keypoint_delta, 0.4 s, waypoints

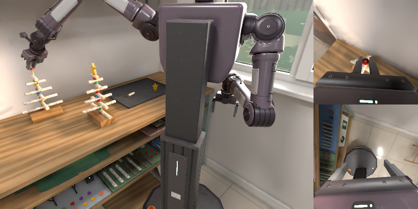R 386 582 997, 0 100 0, 90 0 -44, 110. L -681 304 1030, -61 74 27, 41 0 91, 19. Base. Camera 611, -1 47 88, 100 1 0

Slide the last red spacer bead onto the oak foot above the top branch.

R500500500500500500500500500 L500536500492500482508500518 B500500500
